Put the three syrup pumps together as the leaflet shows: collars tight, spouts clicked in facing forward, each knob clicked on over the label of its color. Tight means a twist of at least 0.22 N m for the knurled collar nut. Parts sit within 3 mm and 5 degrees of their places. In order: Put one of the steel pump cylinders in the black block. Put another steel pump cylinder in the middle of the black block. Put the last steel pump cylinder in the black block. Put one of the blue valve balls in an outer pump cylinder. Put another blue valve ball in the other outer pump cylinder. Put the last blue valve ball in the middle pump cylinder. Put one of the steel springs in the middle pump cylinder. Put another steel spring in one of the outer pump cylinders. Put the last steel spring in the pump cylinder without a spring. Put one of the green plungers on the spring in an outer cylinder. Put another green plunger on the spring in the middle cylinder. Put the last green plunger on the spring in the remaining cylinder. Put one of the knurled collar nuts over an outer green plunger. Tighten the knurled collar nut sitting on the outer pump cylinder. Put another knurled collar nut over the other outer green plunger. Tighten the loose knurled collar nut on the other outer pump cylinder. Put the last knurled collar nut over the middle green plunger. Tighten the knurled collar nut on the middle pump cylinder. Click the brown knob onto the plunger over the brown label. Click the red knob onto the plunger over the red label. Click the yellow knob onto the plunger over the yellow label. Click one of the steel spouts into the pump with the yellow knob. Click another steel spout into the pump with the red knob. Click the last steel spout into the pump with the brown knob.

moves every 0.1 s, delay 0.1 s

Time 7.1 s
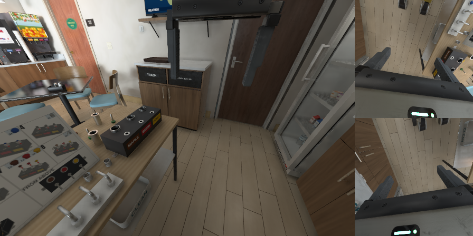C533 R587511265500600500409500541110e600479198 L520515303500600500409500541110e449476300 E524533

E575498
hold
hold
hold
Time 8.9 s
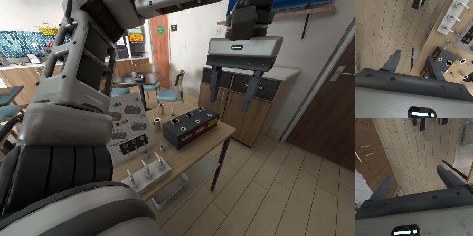C532 R594511228500600500433500574110e579479161 L530531315501600500425501566062e458489331 E548532

L469529547501495500500e467531511
L469529547501494500500e469531508
L469529547500494501500e472529505
L469529548500494501500
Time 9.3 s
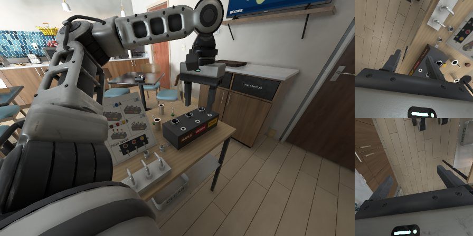C532 R594511228500600500433500574110e579479161 L515545338501600500419501559062e443503336 E548532

L469529548501495500500
L469530547501495500500
L469530547501494500500
L470530548501494500500
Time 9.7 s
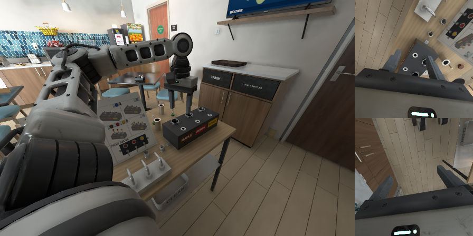C532 R594511228500600500433500574110e579479161 L501558358500600500415501552062e433516337 E548532

L470530548500494501500
L469530547500494501500
L470530547501495500500
L470529547501495500500
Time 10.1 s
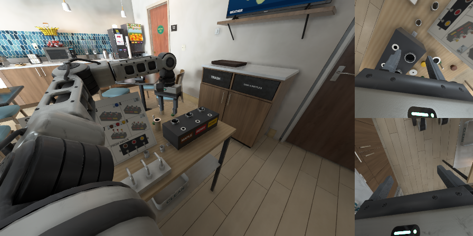C532 R594511228500600500433500574110e579479161 L488571378500600499411500545062e429523337 E548532

L472528544501495500500e508510506
L476526540501495500500
L480523533501496500500
L486518525501497500500
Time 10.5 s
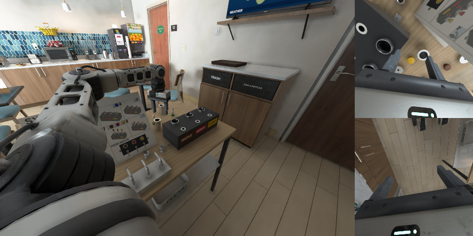C532 R594511228500600500433500574110e579479161 L476582395500600499408500539062e432527339 E548532

L492514516
L497510509
L500505504
hold
